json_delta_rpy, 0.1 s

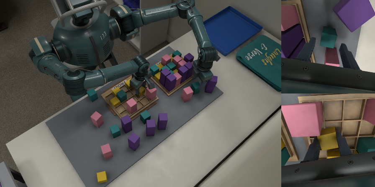R 347 128 62, 0 0 -100, 29 -96 0, 37. L 483 391 97, 0 -1 -100, 98 -19 0, 57. Base. Camera 900 -227 1075, -45 29 -85, 53 85 1

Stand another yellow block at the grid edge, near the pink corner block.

{"right": {"position": {"x": -2.4, "y": 1.8, "z": 6.8}, "rotation": {"roll": 0.0, "pitch": 0.0, "yaw": -0.9}, "grip": 0.25}}
